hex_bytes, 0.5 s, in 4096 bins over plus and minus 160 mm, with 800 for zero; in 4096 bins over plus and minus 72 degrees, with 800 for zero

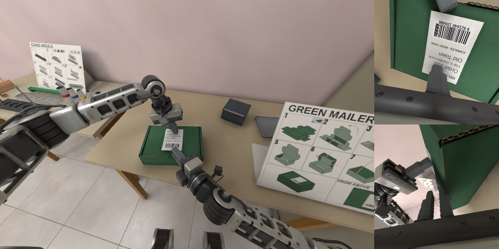R -41 391 240, -57 16 81, 3 98 -17, 12. L -50 395 350, 26 97 0, -97 26 3, 0. Base. Head 3 46. Camera 481, 0 71 70, 100 0 0

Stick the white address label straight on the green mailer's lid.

B547774B87D55DE79DE3A8627AF6CD800800800FF9800800800800800
